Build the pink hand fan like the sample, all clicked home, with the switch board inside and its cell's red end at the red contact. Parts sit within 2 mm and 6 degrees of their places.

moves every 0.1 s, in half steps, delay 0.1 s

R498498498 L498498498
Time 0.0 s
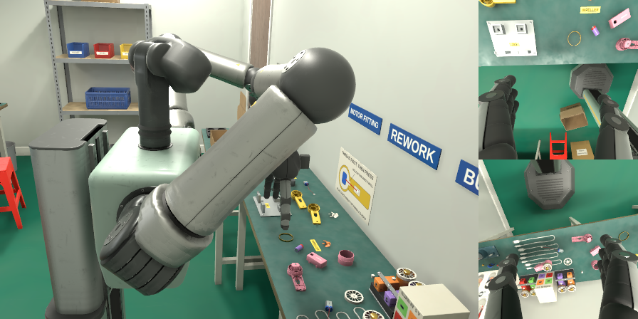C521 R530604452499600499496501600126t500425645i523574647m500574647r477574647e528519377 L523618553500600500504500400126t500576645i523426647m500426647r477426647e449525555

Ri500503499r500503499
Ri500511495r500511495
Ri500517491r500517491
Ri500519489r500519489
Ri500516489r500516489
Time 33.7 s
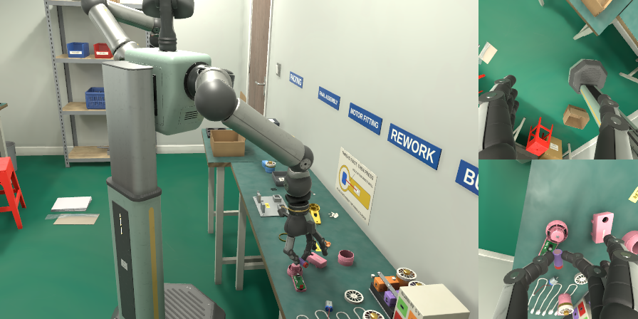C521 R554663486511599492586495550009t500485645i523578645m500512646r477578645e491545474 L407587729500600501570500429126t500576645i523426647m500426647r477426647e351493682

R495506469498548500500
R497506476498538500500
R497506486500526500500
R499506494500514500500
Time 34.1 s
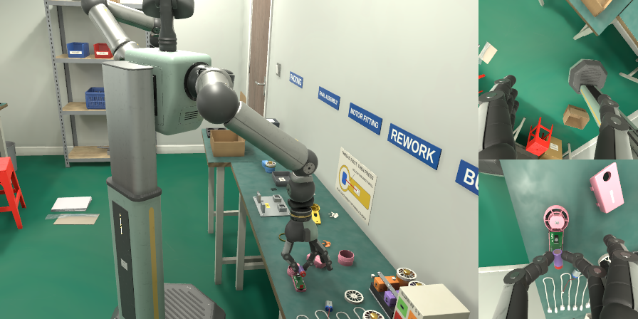C521 R553664479507599488599495515009t500485645i523578645m500512646r477578645e491547474 L407587729500600501570500429126t500576645i523426647m500426647r477426647e351493682

R500504498
hold
hold
R498500500
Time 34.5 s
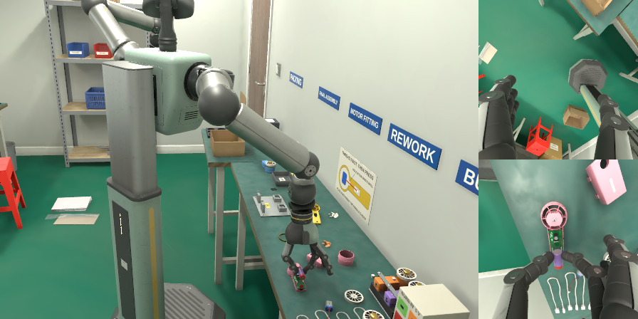C521 R553666478506599487600495509009t500485645i523578645m500512646r477578645e492548474 L407587729500600501570500429126t500576645i523426647m500426647r477426647e351493682

hold
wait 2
R500502502494500499500
R500504504488502499500
R499510506484502498500
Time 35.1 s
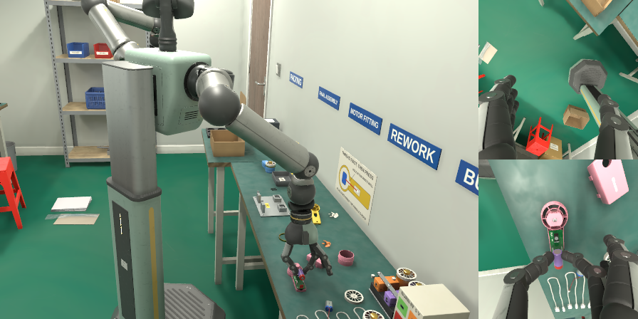C521 R553666478506599484600495509009t500485645i523578645m500512646r477578645e492548474 L407587729500600501570500429126t500576645i523426647m500426647r477426647e351493682

R499516506484500498500
R500514504488500499500
R498508500
R498504500
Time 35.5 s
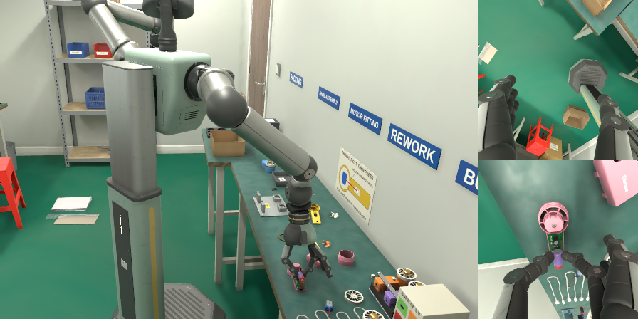C521 R553669479507597475600495508009t500485645i523578645m500512646r477578645e497550474 L407587729500600501570500429126t500576645i523426647m500426647r477426647e351493682

R498504500
R500502504502500500500
R499500506504500500500
R500500502508500501500
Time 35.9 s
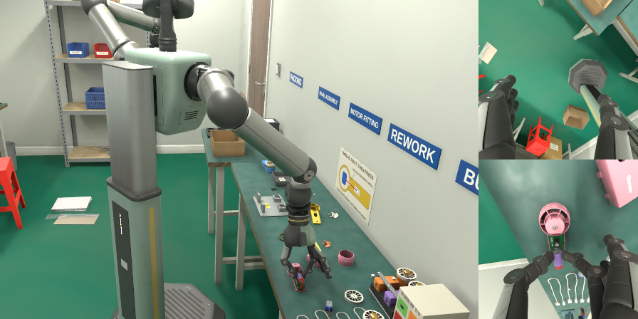C521 R553670479507597476600495508009t500485645i523578645m500512646r477578645e497550474 L407587729500600501570500429126t500576645i523426647m500426647r477426647e351493682

R500502498512500501500
R498502496514500501500
R498502496512500499500
R500502498508500499500e488506499
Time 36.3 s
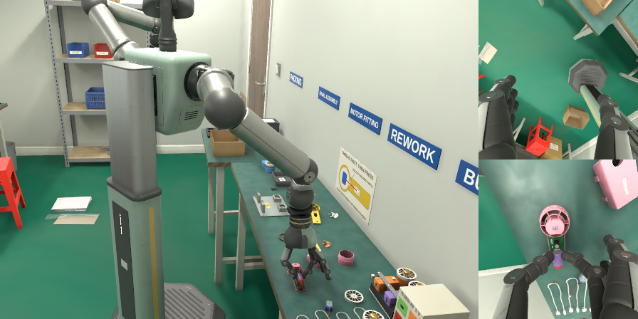C521 R553671479506599484600495508009t500485645i523578645m500512646r477578645e495550474 L407587729500600501570500429126t500576645i523426647m500426647r477426647e351493682

R500502500e494508499
R498502500
hold
hold
